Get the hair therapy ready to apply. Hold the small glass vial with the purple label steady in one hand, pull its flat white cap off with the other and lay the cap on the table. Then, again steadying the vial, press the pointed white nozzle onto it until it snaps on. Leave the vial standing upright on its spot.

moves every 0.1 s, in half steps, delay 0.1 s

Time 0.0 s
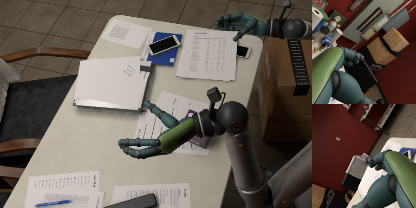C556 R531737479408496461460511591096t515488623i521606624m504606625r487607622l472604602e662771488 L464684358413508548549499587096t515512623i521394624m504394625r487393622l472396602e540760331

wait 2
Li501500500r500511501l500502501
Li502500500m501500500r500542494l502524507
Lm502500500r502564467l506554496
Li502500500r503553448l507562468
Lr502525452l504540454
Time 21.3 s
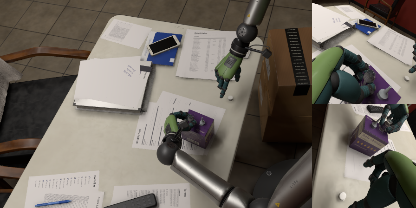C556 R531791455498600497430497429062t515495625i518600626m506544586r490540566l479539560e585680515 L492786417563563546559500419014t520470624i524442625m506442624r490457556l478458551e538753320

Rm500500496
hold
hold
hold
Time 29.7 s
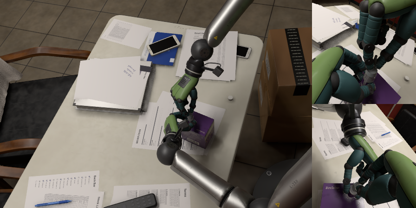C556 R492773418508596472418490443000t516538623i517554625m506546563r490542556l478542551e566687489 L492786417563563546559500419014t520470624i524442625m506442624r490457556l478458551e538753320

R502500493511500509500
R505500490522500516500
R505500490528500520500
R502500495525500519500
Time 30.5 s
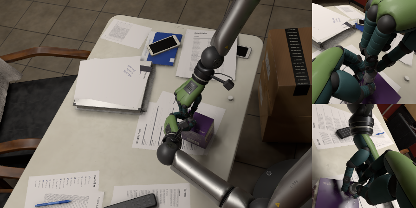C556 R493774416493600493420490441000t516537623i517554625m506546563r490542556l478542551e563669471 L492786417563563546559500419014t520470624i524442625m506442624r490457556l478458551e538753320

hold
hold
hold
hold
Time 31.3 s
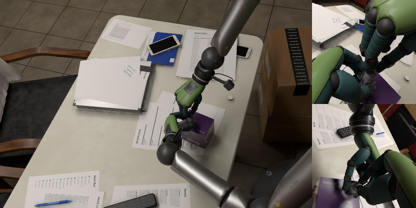C556 R493774417493600493420490441000t516538623i517554625m506545563r490543556l478542551e562669471 L492786417563563546559500419014t520470624i524442625m506442624r490457556l478458551e538753320

R505530502503500497500i506468480m500500499r500501499l500501499
R506538504t504532484
R504542505502498495500i507468481
R506546506
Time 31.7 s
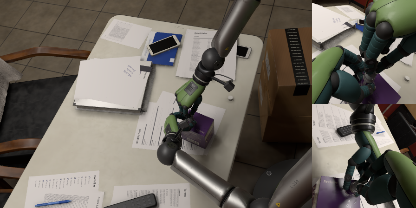C556 R493775417493600494419491441000t516539623i517554625m506545564r490543557l478542551e562670470 L492786417562563546559500420014t519470624i524442625m506441624r490457556l478458551e538754320

hold
R506544504
R505534502501500497500
R503520501499500498500
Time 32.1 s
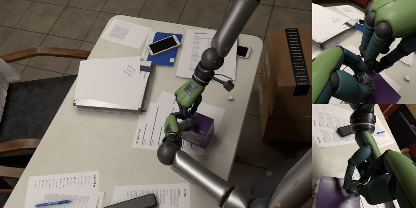C556 R493775417494600494420491441000t516539623i517554625m507545563r490543556l478542551e562670470 L492786417562563546559500420014t519470624i524441625m506441624r490457556l478458551e538754320

R500510500500500500500
R499500498498500501500
R499496498
R497494499
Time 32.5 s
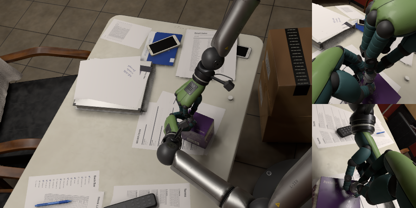C556 R493775417493600493419491441000t515539623i516554625m507545563r490543556l478542551e562669471 L492786417562563546559500419014t519470624i524442625m506441624r490457556l478458551e538753320

R497494499
hold
hold
hold
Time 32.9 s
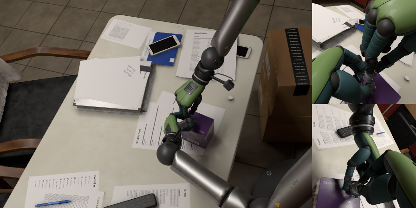C556 R493774416494600493420491441000t515539623i516554625m507545563r490543556l478542551e562669471 L492786417563563546559500419014t519470624i524442625m506441624r490457556l478458551e538753320

hold
hold
hold
hold
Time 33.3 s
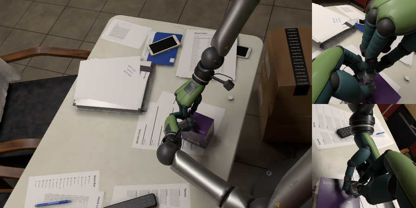C556 R493774416494600493420490441000t515539623i516554625m507545563r490543556l478542551e562669471 L492786417563563546559500419014t519470624i524442625m506441624r490457556l478458551e538753320

hold
hold
Rt503523489i504477488 L502510499498500501500
R500494500t501507498i501493498 L502504499500500500500
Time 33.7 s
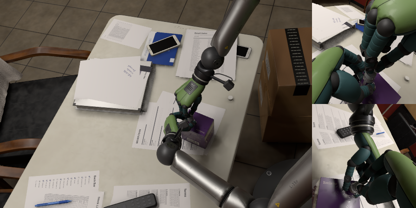C556 R493774416493600493420490441000t515539623i516554625m507545563r490543556l478542551e562669471 L491786417563563546559500419014t519470624i524442625m506442624r490457556l478458551e538753320

Rt500499500i500501500 L500502500
Rt500498500i499501500
Ri500501499
Rt500498500i499502500
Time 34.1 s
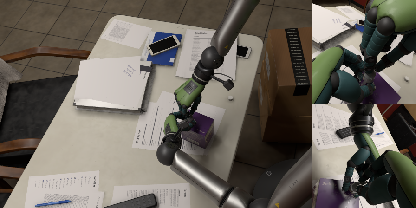C556 R493774416493599493419490441000t515537624i516556626m507545563r490543556l478542551e563669471 L491785417562563546559501419014t519470624i524442625m506442624r490457556l478458551e538753320

Rt500494500i499507499m500500502r500499502l500499501
Rt500492501i499510500m500500504r500497503l500498504
Rt500493501i499508500m500499504r500498506l501497504
R503502501t500495501m500499507r500499504l501498505
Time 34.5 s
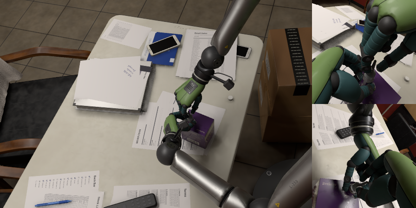C556 R493773416493600493420490441006t515532624i516561625m507545565r490542558l478541552e563669471 L491785417563563546559500419014t519470624i524442625m506442624r490457556l478458551e538753320

Rr500500503l500500503
Rm500501504r500500502l500500503
Rm500500502r500500502l500500503
Rm500500502r500500502l500500502
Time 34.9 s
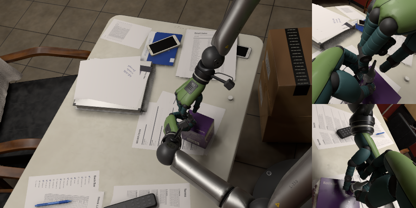C556 R494774416493600493420490441012t515527625i515566625m507544571r490541562l478539557e563669471 L491785417563563546559500419014t519470624i524442625m506442624r490457556l478458551e538753320

Rr500500502
Rm499500502r500500502l501500501
R500496500
R505472502 Lt498480493i498507497m500507496r500501502l500501501
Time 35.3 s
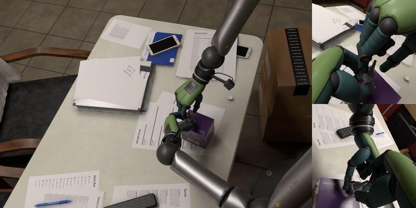C556 R493774417493600493420490441012t515527625i515566625m507543573r490540565l478539559e563669471 L491785417563563546559500419014t519470624i524442625m506442624r490457556l478458551e538753320

R511448507499500503500r500500501 L501502497t496496499i500495500m500495500r500501503l501502505
R524440513498500511500e527444524 L493486486t496507500i501488501m500487501r500502508l501502508
R536444519498500520500e533446540 L482468472t496510500i500487500m500486501r500501505
R544452525496502527500 L485452463498496507500t497511500i500490500m500489500
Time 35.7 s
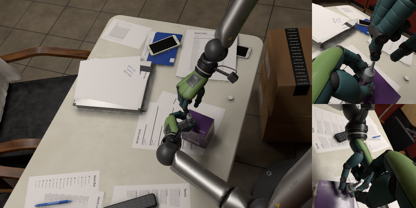C556 R496765418490599492420487442012t515527625i515566625m506543574r490540566l479539560e566660474 L491785416563563546559500419019t517470624i524436625m506436625r490459560l479460555e538753319

R547464526494502532500e532488574 L497450461495492516500t499505500i499496500m500496500r500500502l500500502
R550470527495500534500e533512590 L505456460493488523500
R550476527495502534500e533532596 L512460466494488525500m500502500r500500502
R546482524494502532500e532546593 L517462469493486528500r500500502
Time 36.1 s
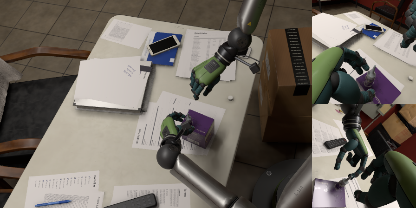C556 R505755423467594489425467443012t515527625i515566625m506543574r490540566l479539560e574656489 L489775408553571547563504423038t515479624i524427625m506426625r490459564l478461559e540747309

R539486521496500527500e530550581 L517466471493486528500
R534488518497500522500e530552570 L519466470493486528500
R526492514495502516500e526548557 L521468474495488527500
R513496508497502510500e515530531 L519472476496488525500
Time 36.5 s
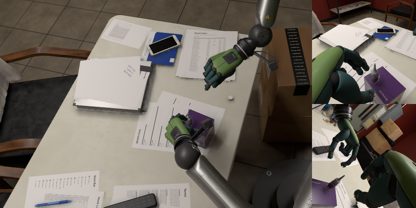C556 R514751428448584487433450445012t515527625i515566625m506543574r490540566l479539560e581666507 L492767401531582548569515429037t515479624i524427625m506428625r490459566l478461559e546737294

L518476479494490521500
L515482482495492516500
R500502500 L513484487496494514500
L508490493
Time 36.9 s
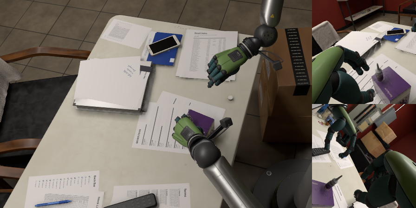C556 R515750429444582487435447446012t515527625i515566625m506543574r490540566l479539560e583670511 L495762396513588546571524434037t515479624i523427625m506428625r490459566l478461559e550728285

hold
hold
hold
hold
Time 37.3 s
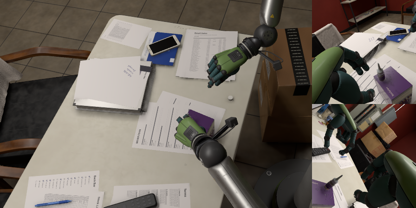C556 R516750429444582487435447446012t515527625i515566625m506543574r490540566l479539560e583670511 L496761395510588546571526435037t515479624i523427625m506428625r490459566l478461559e551726284

hold
hold
hold
hold
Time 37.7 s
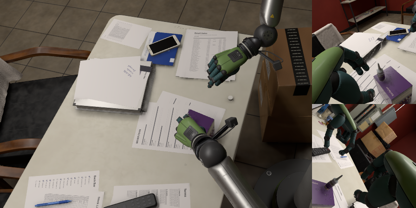C556 R516750429444582487435447446012t515527625i515566625m506543574r490540566l479539560e583670511 L496761395510588546571526435037t515479624i523427625m506428625r490459566l478461559e551726284

hold
hold
hold
hold
